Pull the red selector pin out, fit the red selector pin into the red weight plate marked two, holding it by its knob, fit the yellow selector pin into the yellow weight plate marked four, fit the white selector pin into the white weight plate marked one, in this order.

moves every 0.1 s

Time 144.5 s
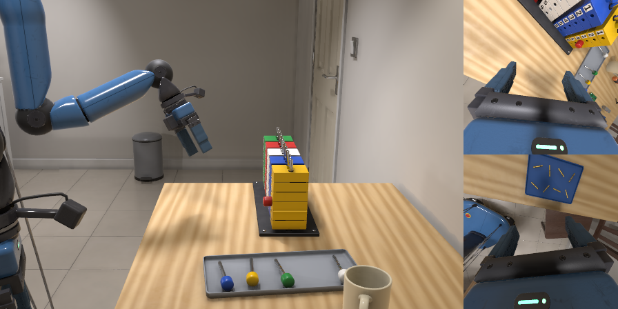C516 R441589361516599493536488408094e371551413 L480588555546588488542467415094e381558535

R500500500500500500497
R500500504499497499500
R500500511497491499491
R501501520493484498500
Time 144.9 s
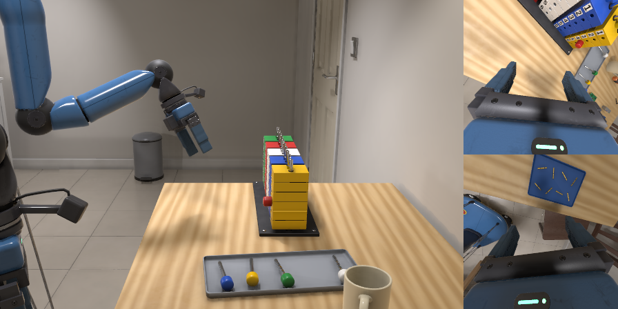C516 R442589364518598492545484412089e370551415 L480588555546588488542467415094e381558535

R502502529490478497484
R502502534489474497500
R502501535488473497493
R502502535487474498500
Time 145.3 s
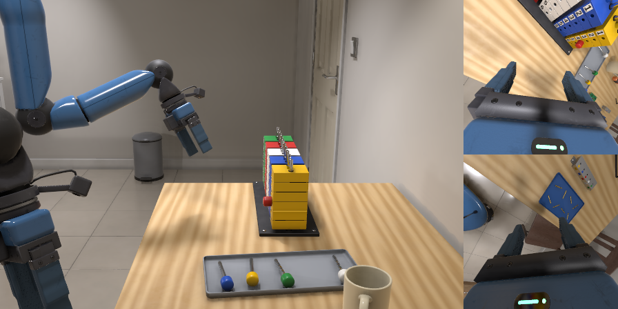C516 R443590379527595483574468440071e361556426 L480588555546588488542467415094e381558535

R502502534487474498494
R502502534486474499500
R502502534485475500493
R502502535485475500500
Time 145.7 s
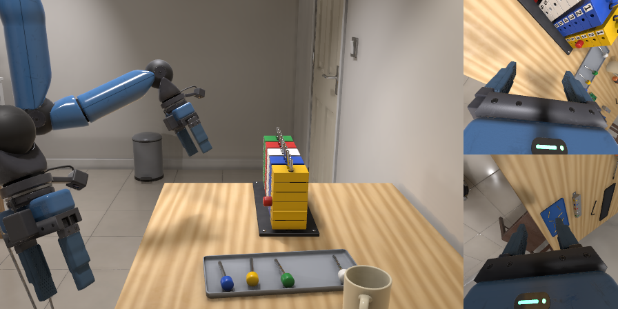C516 R444591395536590474589459482058e350558433 L480588555546588488542467415094e381558535

R502502535484475501493
R502502534483476501500
R502502534483476501494
R502502534483477502500
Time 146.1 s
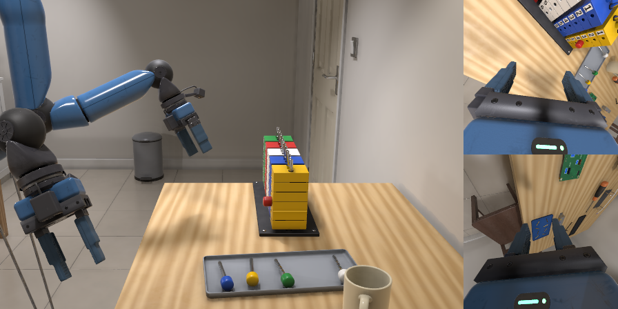C516 R445592410545583467589462527045e341558436 L480588555546588488542467415094e381558535

R502501534482478503497
R502501529484481503500
R501501521488486502500
R501501512493492501500
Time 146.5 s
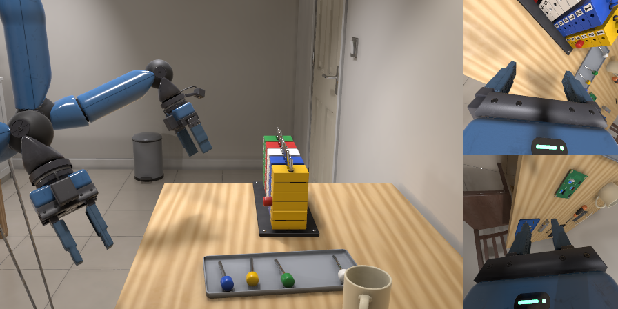C516 R445592422552576461579475556042e337558436 L480588555546588488542467415094e381558535

R500500505
hold
hold
hold
B501500503
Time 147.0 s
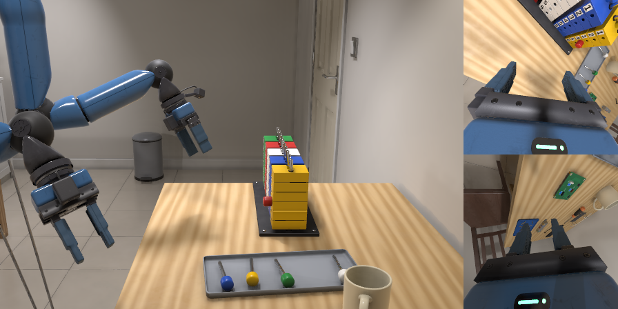C516 R445592422552576461579475557042e336558435 L480588555546588488542467415094e381558535

B502499510
B505498519
B508497529
B510497539
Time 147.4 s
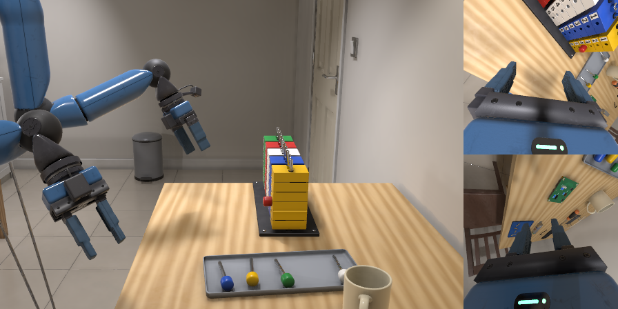C516 R451592427554576464575475561042e341558434 L478588561547588491546467418094e380558536

B512496547
B514495554
B516494561
B517495567
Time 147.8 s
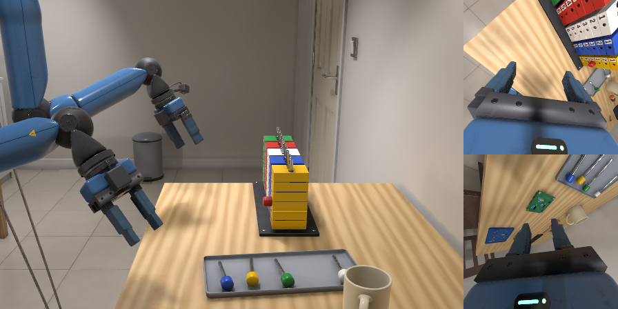C516 R466592441559576474564475573042e356558430 L470588578547588499559467427094e378558537

B518494572
B519494575
B520494577
B520494578
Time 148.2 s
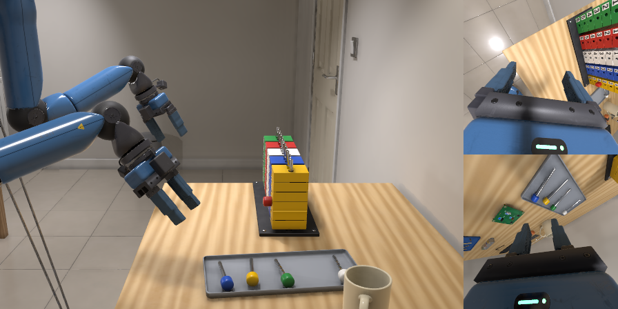C516 R482592465564576488546475585042e378558429 L454588599546588509575467442094e374558538

B520493578
R500500500 B520494576
B519494573
B517494569
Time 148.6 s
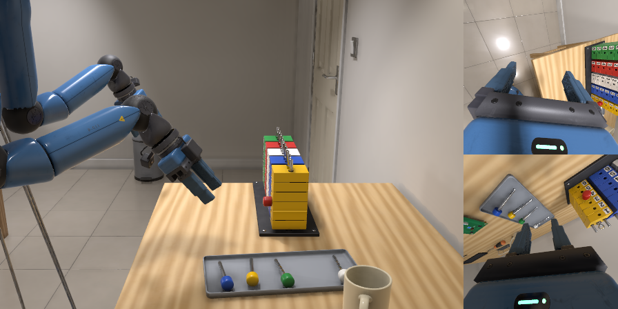C516 R492592492565576503525475594042e400558433 L434588617543588520586467461094e370558538

B516495565
B515495558
B513495551
B511496542
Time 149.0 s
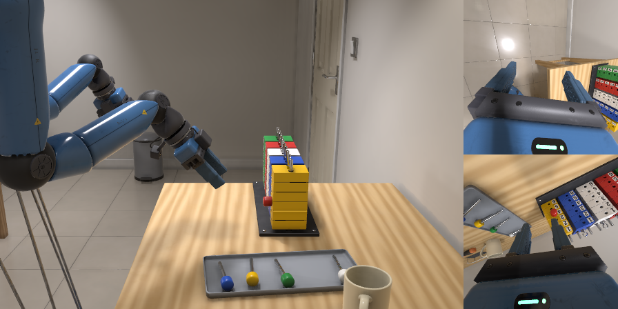C516 R495592515563576515507475597042e415558440 L415588627538588527592467478094e367558538

B509497534
B506498525
B503499515
hold
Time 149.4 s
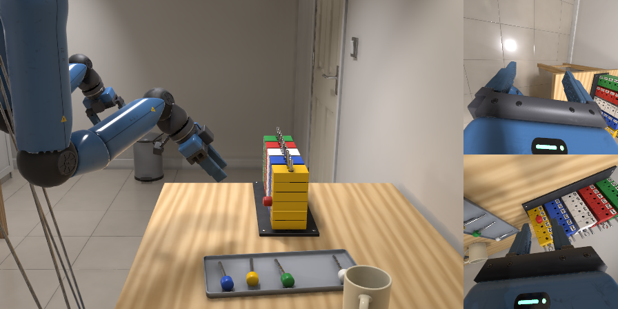C516 R495592525561576520499475597042e422558444 L407588630536588531593467485094e366558538

hold
hold
hold
hold
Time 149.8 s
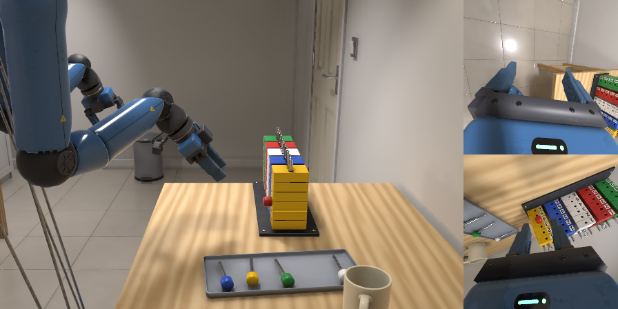C516 R495592525562576520499475597042e422558444 L406588630536588531593467485094e366558537

hold
hold
hold
R507502499
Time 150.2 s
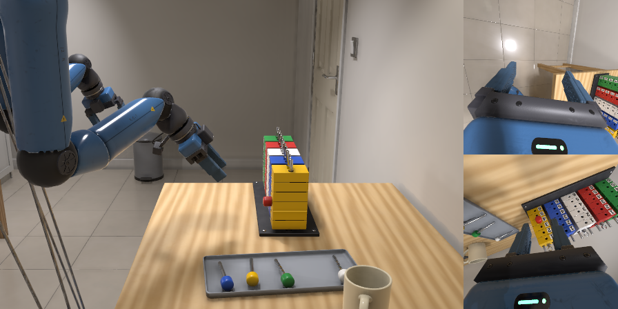C516 R495592525562576520499475597042e422558443 L407588630536588531593467485094e366558538

R517506498
R527510497500501500500
R532513496
R527510498
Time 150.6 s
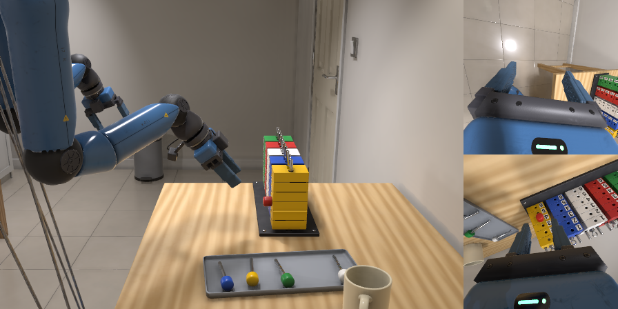C516 R506596524562576519500475597042e423558448 L407588630536588531593467485094e366558537

R519507498
R510503499
hold
R500500499500501500500
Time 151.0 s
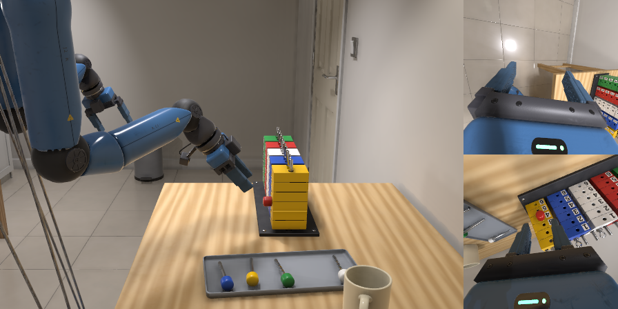C516 R511598523562576519500475597042e425558450 L407588630536588531593467485094e366558538

hold
hold
R503504502503499501500
R506510503506499503497
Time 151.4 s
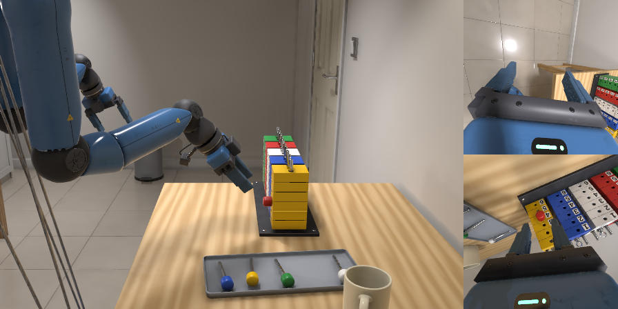C516 R512599524561576521500474596042e425558450 L407588630536588531593467485094e366558538

R509516503509499505500
R513520504511498506500
R516522505512497506500
R516522506511498506500
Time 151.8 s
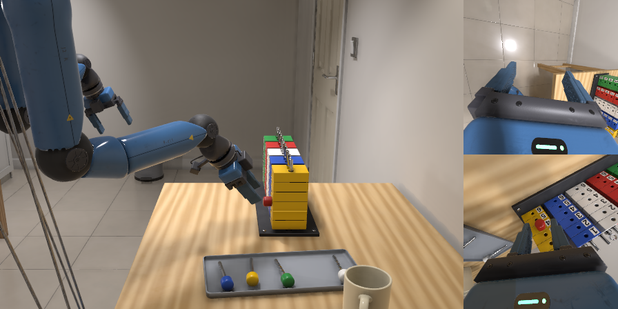C516 R517608525554577534501459591039e427558451 L407588630536588531593467485094e366558538

R514517505507499504500
R511511504503499501495
R506506503
R503502501
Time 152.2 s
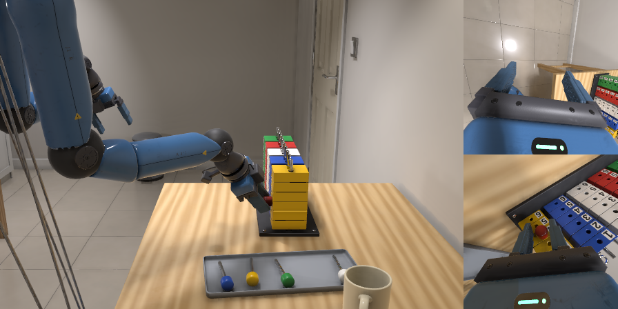C516 R522614527551576540501453588034e431558454 L407588630536588531593467485094e366558538

hold
hold
R499500500500500500480
hold
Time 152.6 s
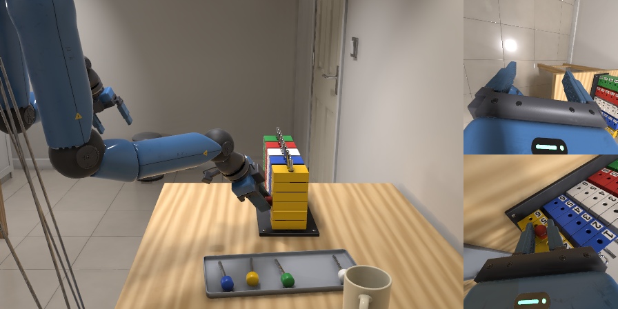C516 R523614527551576540501453588024e431558454 L407588630536588531593467485094e366558538

R500500500
hold
hold
hold
R491500500
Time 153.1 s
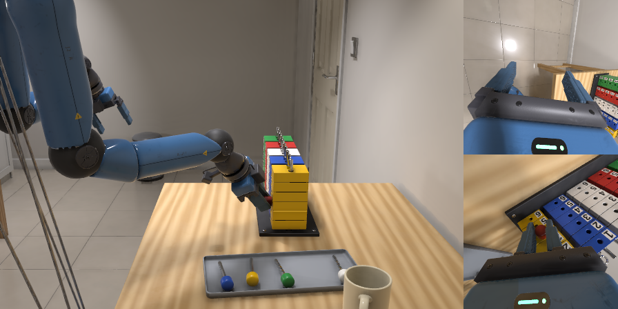C516 R522614527551576540501453588023e431558454 L407588630536588531593467485094e366558538

R481500500
R470500500
R462500499
R459500499
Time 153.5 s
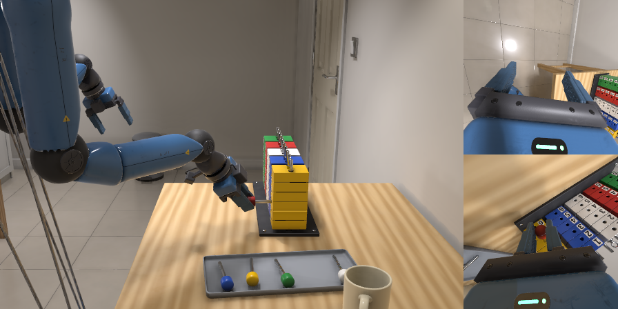C516 R510614527551576540501453588023e424558449 L407588630536588531593467485094e366558538

R459500500
R467499500
R477500500
R489500500501500500500
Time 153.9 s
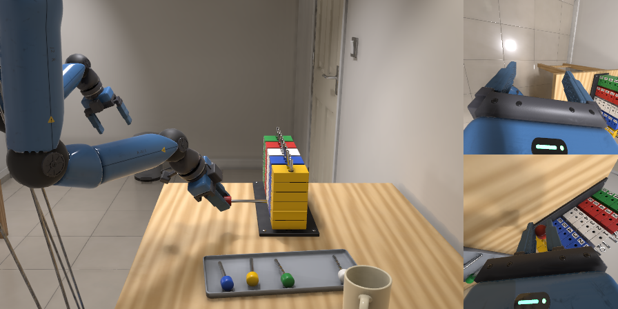C516 R497614527551576540501453588023e419558442 L406588630536588531593467485094e366558538

hold
R500500501500500500500
hold
hold
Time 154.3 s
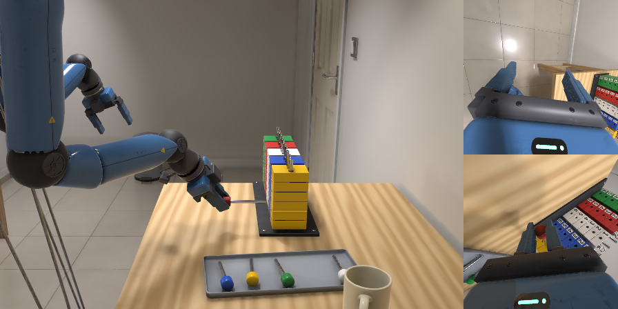C516 R497614528551576540501453588023e418558441 L407588630536588531593467485094e366558538

hold
hold
R500497511
R500494524
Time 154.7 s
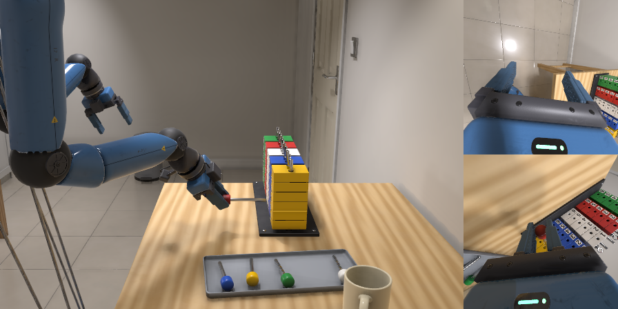C516 R497613531551576540501453588023e419558442 L407588630536588531593467485094e366558538

R499492537
R499489548
R498488552
R498488552
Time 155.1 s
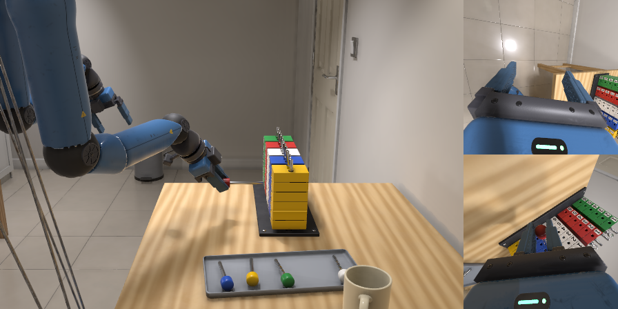C516 R496609552551576540501453588023e428558456 L407588630536588531593467485094e366558537

R498488552
R498487552
R499487551
R500488548
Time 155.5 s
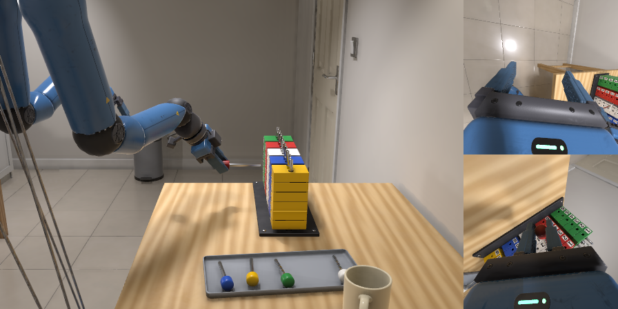C516 R496603575551576540501453588023e435554475 L407588630536588531593467485094e366558537

R505491535
R509494521
R508497509
R504498503
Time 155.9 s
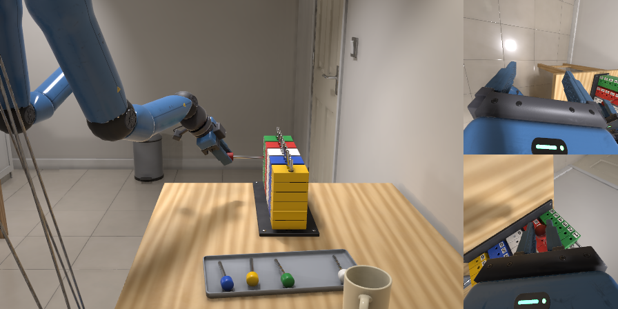C516 R499601584551576540501453588023e439549486 L407588630536588531593467485094e366558537

hold
R500499500500500499500
hold
hold
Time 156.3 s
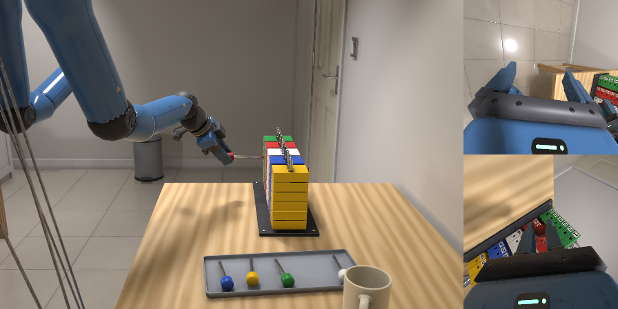C516 R499601584552576540501453588023e439549486 L407588630536588531593467485094e366558537

hold
R502499500
R503499500
R504499499
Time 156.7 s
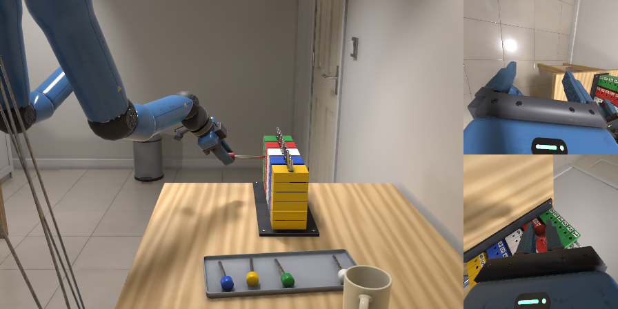C516 R500601584551576540501453588023e440549487 L407588630536588531593467485094e366558538

R506500499
R506500500
R505499500
R503499500
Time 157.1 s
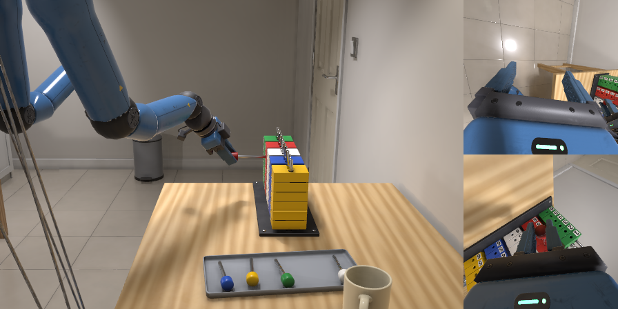C516 R502601584551576540501453588023e441548487 L407588630536588531593467485094e366558538

hold
hold
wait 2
R511500499
R522500499
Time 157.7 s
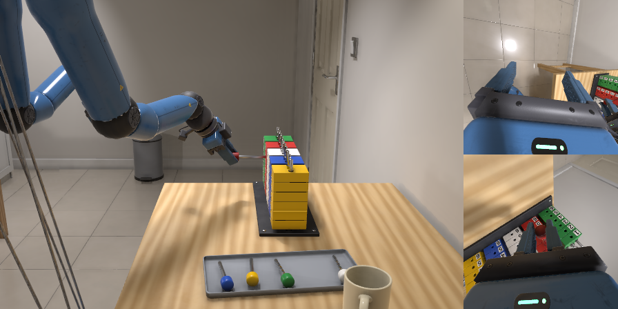C516 R504601584552576540501453588023e442548488 L406588630536588531593467485094e366558538

R530499500
R533499500
R532499499
R529499499
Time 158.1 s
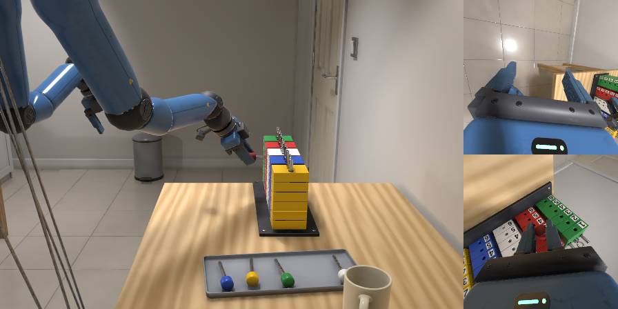C516 R517601584551576541500453588023e448544491 L406588630536588531593467485094e366558537

R522499500
R516500500
R509499499
hold
